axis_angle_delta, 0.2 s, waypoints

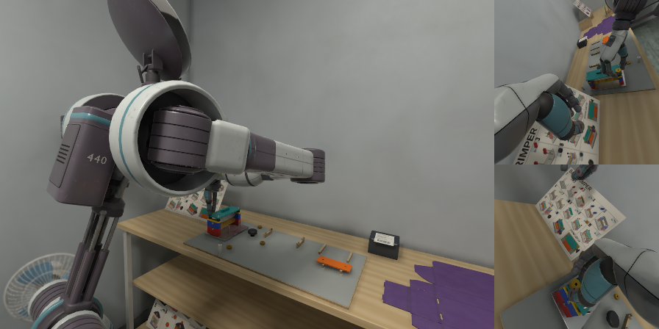R 532 283 140, -1 0 -100, 74 67 -1, 32, tips 22 30 154, 34 83 155, 9 83 154. L 575 563 286, 0 0 -100, -64 77 0, 20, tips 21 -38 153, 30 -79 155, 6 -78 154. Camera -242 -659 550, 73 67 -14, 68 -73 4

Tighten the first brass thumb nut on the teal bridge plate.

right position: -0.1 1.7 0.0; rotation: -0.44 -0.87 -0.24 0.1; gripper: 2.0; thumb: 0.0 0.2 0.0; index: 0.0 0.0 0.0; middle: 0.0 0.0 0.0
left position: 0.0 0.1 0.0; rotation: 0.13 -0.07 -0.99 0.1; gripper: 2.1; thumb: 0.0 0.0 0.0; index: 0.0 0.0 0.0; middle: 0.0 0.0 0.0
